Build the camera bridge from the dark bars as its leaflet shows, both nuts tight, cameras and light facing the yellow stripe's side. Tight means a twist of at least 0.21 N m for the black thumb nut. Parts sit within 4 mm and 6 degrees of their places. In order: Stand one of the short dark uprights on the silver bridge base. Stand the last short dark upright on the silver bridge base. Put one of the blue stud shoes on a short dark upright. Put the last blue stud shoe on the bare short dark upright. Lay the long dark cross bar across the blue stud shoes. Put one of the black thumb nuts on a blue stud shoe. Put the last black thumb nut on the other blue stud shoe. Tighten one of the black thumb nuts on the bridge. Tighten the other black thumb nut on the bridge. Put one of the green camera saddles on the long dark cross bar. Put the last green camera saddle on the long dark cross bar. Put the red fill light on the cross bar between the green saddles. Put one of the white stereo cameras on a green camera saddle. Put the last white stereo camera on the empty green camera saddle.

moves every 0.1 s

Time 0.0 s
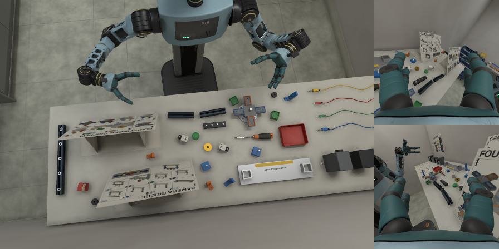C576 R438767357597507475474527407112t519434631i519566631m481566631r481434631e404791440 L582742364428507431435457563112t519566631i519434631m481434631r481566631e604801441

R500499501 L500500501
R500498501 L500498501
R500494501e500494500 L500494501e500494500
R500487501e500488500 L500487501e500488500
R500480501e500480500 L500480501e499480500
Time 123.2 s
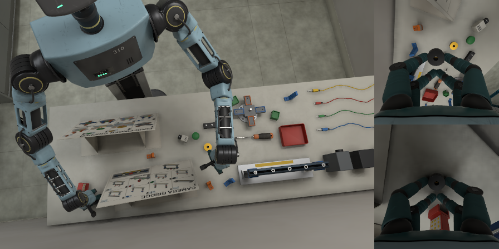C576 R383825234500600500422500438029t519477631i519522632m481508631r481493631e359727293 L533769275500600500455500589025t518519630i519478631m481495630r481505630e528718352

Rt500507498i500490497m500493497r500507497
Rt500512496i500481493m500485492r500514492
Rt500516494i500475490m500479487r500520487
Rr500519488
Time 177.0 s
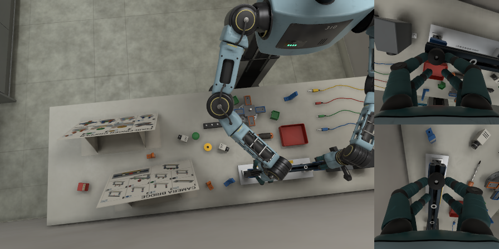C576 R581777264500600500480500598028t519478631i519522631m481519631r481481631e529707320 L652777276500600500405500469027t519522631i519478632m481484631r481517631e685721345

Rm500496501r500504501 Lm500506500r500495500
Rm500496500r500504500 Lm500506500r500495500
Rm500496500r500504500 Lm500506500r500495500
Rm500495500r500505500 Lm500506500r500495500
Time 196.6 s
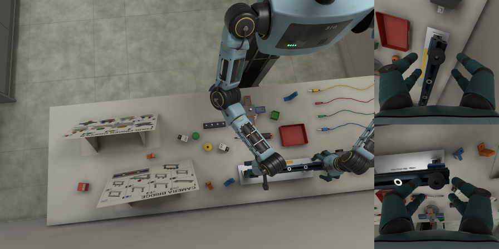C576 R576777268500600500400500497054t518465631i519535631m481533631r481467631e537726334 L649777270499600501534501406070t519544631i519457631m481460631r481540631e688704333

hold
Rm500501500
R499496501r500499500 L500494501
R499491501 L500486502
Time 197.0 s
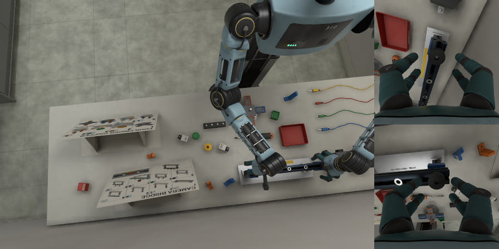C576 R576777268500600500400500497053t518466631i519535631m481534631r481466631e537726334 L649776270499600501534501406068t518542631i519458631m481458631r481541631e688704333

R499485501 L499476503499497500500
R500481501e497495495 L498468506499491501500
R500477502e497494494 L496470513497477503500e518491507
R500476502e497493493 L493477520495462505500
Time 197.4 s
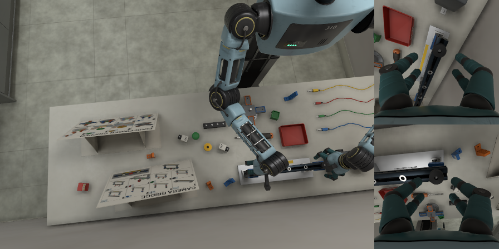C576 R576771268500600500400500497053t518466631i519534631m481534631r481466631e536725333 L648767272498600498547499412068t518542631i519458631m481458631r481541631e693701334

R500481502e499495495 L490486529495448508500
L488492536495439510500
L486497542495434513500
L484502545496432515500
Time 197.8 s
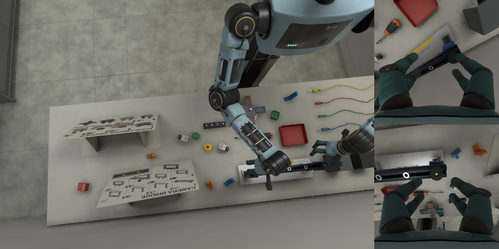C576 R576767268500600500400500497053t518466631i519534631m481534631r481466631e535724332 L644765282492599488591502459068t518542631i519458631m481458631r481541631e702703342

L482506548497432517500
L481510550498432519500
L481515553500433521500
L480518554501433524500
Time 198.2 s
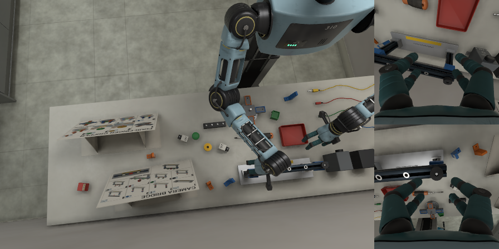C576 R576767268500600500400500497053t518466631i519534631m481534631r481466631e535724332 L639768298485596476593522530068t518542631i519458631m481458631r481541631e708709354

L480522554502434526500
L480525555503435527500
L480528554504436529500
L480531554505436530500
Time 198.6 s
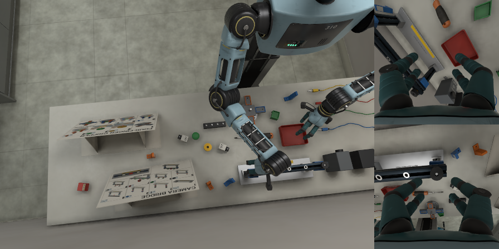C576 R576767268500600500400500497053t518466631i519534631m481534631r481466631e535724332 L633777314478591466541540582068t518542631i519458631m481458631r481541631e710718370

L480534553506437532500e493522559
L481537551507438534500
L482540549508440536500
L483543547509441537500
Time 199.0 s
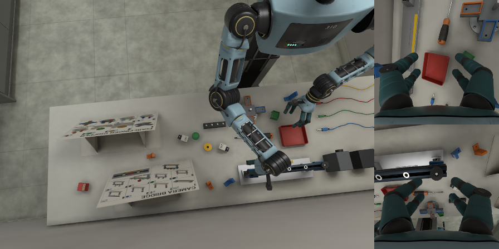C576 R576767268500600500400500497053t518466631i519534631m481534631r481466631e535724332 L627788329472585456465534587068t518542631i519458631m481458631r481541631e707724389

L485544543509444537500
L487544539510448537500
L489539533509455532500
L492533526508464527500e464502548
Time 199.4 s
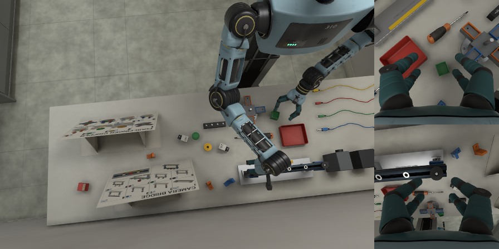C576 R576767268500600500400500497053t518466631i519534631m481534631r481466631e535724332 L622801341467578447417502555068t518542631i519458631m481458631r481541631e697728411

L495523518505476518500e474501531
hold
hold
hold
